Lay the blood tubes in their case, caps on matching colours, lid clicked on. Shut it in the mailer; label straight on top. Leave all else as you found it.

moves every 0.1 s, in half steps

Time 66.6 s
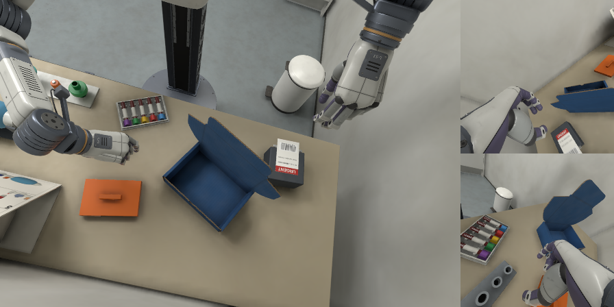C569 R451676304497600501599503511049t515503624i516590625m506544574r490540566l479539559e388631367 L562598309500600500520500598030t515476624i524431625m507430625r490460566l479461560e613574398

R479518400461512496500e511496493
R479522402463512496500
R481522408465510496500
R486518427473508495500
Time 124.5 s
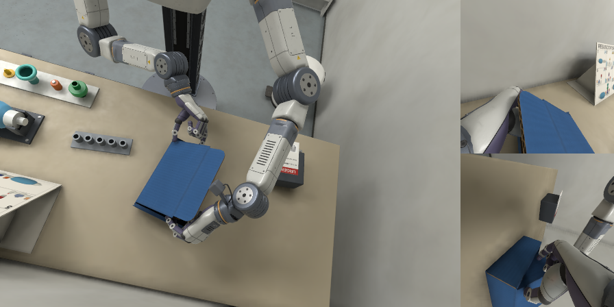C569 R498679318477548415597507478041t515508624i515585625m506543574r490540566l479539559e422681403 L492674262433568530540499592000t515460624i524447625m502449625r490457556l478459551e568635343

hold
hold
R500500502
hold
hold
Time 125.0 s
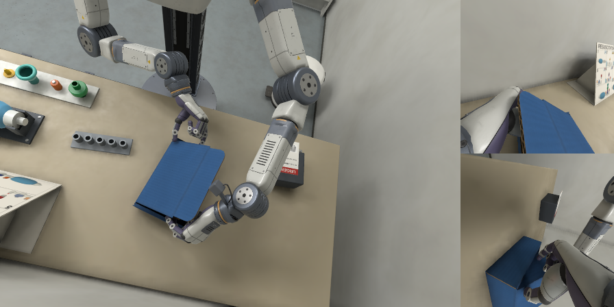C569 R498679318477548415597507478041t515508624i515585625m506543574r490540566l479539559e422681403 L492674262433568530540499592000t515460624i524447625m502449625r490457556l478459551e568635343

hold
R500496514503498494500t500494500i500506500
R499492526508496485500t500485500i500515500 Lt502474487i497512494m503513492
R495490523515494476500
R491490511519494470500
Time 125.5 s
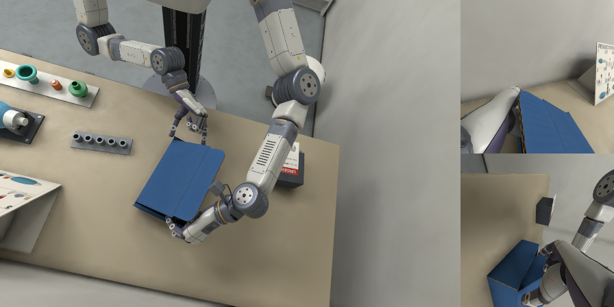C569 R498678322484554418598500480060t515496625i515599625m506543574r490540566l479539559e420682405 L492675262433568530540499592000t516460624i523447625m505449625r490457556l478459551e568635343

R488494501520492465500 Lt502474488m499513493
R488496499522492463500
R486494500522492465500 Lt501474488m498512494
R486492500520492465500
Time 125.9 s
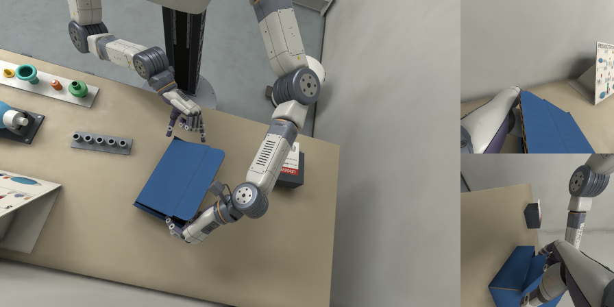C569 R497677322502568427597479484063t515493624i515600625m506543574r490540566l479539559e413682405 L492675262433568530540499591000t517461624i523448625m509449625r490457556l478459551e568635343

R486496500520492465500
R488496499522492463500
R488496499522494465500
R486496500520494465500e447484490
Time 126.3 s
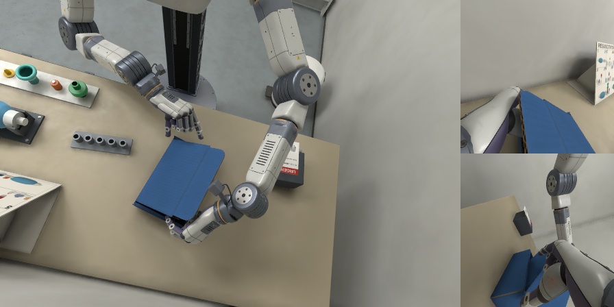C569 R495676322523575438590459484063t515493624i515600625m506543574r490540566l479539559e406680405 L492675262433568530540499591000t516461624i523448625m508449625r490457556l478459551e568635343

R488498499520492465500e442480488
R486500498520492465500
R488500497522492463500
R485500494522492465500
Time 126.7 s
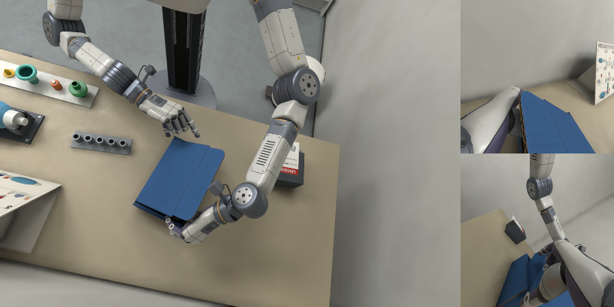C569 R493676323543575450579442481063t515493624i515600625m506543574r490540566l479539559e397677404 L492675262433568530540499591000t516461624i523448625m508449625r490457556l478459551e568635343

R477500474520492467500
R468500451517492472500
R457500422513494476500
R453500403512496479500
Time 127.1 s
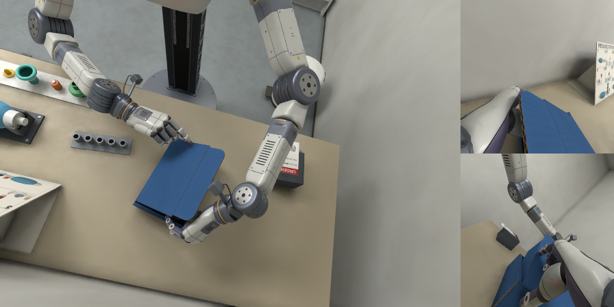C569 R488676315559571462568431477063t515493624i515600625m506543574r490540566l479539559e391672398 L492675262433568530540499591000t516461624i523448625m508449625r490457556l478459551e568635343

R450498397512496479500 Li497511496m496513493
R457498404510496483500
R476500428509498491500
R497502454508500501500
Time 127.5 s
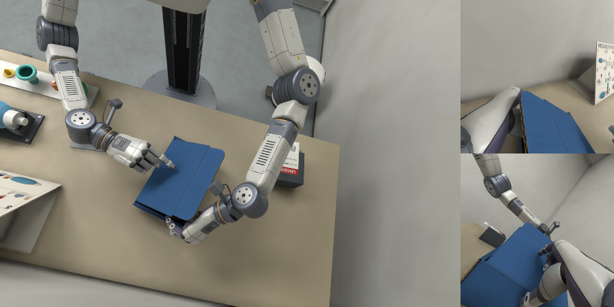C569 R481676296568566468561425474063t515493624i515600625m506543574r490540566l479539559e399669389 L492675262433568530540499591000t517461624i523448625m509449625r490457556l478459551e568635343

R506502479
R503500494
R500500500500500502500
hold
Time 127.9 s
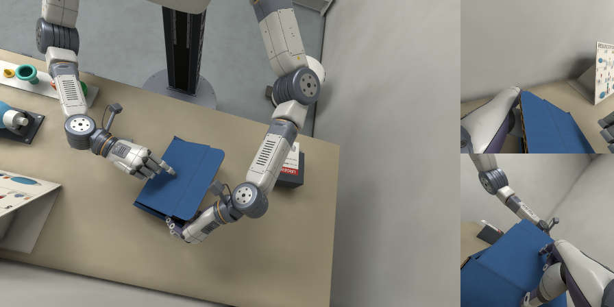C569 R481676294567568470562427472064t515493624i515600625m506543574r490540566l479539559e400667386 L492675262433568530540499591000t517461624i522448625m509449625r490457556l478459551e568635343

hold
Lt500486495i499505498m497507496
Lt499500500i500501500m500501500
Lt500502500i500498500m501498500
Lt500504500i500496500m501496500
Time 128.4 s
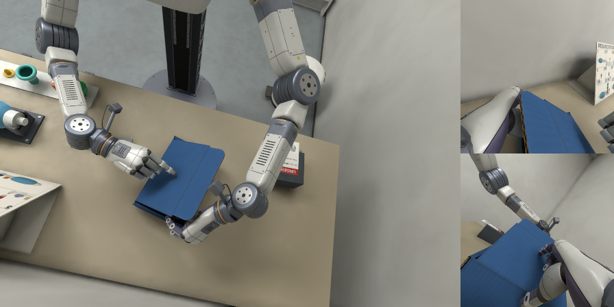C569 R481676294566568470562427472064t515493624i515600625m506543574r490540566l479539559e400667386 L492675262433568530540499591000t517463624i523447626m509448626r490457556l478459551e568635343

Lt500510500i501489500m501486499r500501502l500501501
Lt499509500i500488499m500485499r500503503l501502505
Lt499505500i500490499m498488499r500502506l500501504
Li500497500m497497500r500501504l500501503
